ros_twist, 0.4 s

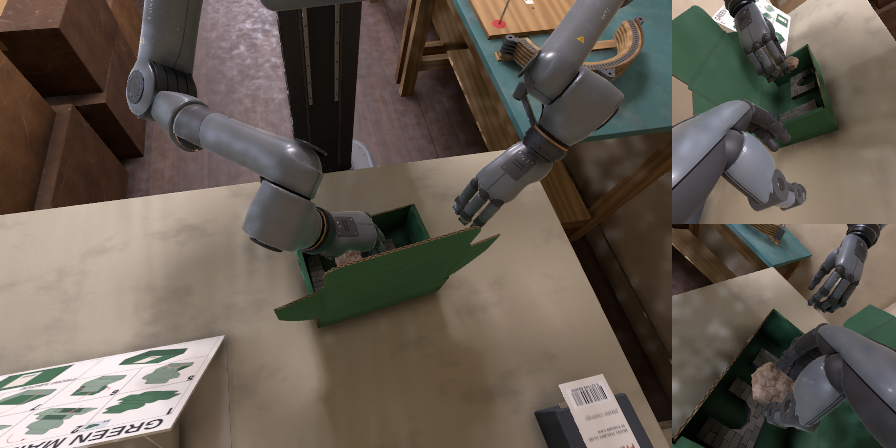R 567 -67 911, 0 -1 -100, -10 99 -1, 40, tips 17 17 124, 26 74 124, 6 73 124, -15 70 121. L 531 180 927, -1 0 -100, -43 90 0, 54, tips 17 -12 124, 27 -82 125, 6 -82 125, -16 -82 121. Base. Camera 827 -145 1520, -45 10 -89, 20 98 1

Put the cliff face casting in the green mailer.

right_twist: {linear: {x: 0.016, y: 0.014, z: -0.061}, angular: {x: 0.00, y: 0.00, z: 0.00}}
right_gripper: {position: 0.025}
right_thumb: {thumb_x: 0.000, thumb_y: 0.000, thumb_z: 0.000}
right_index: {index_x: 0.000, index_y: 0.000, index_z: 0.000}
right_middle: {middle_x: 0.000, middle_y: 0.000, middle_z: 0.000}
right_ring: {ring_x: 0.000, ring_y: 0.000, ring_z: 0.000}
left_twist: {linear: {x: -0.001, y: 0.002, z: 0.000}, angular: {x: 0.00, y: 0.00, z: 0.00}}
left_gripper: {position: 0.054}
left_thumb: {thumb_x: 0.000, thumb_y: 0.000, thumb_z: 0.000}
left_index: {index_x: 0.000, index_y: 0.000, index_z: 0.000}
left_middle: {middle_x: 0.000, middle_y: 0.000, middle_z: 0.000}
left_ring: {ring_x: 0.000, ring_y: 0.000, ring_z: 0.000}
cmd_vel: {linear: {x: 0.000, y: 0.000}, angular: {z: 0.000}}
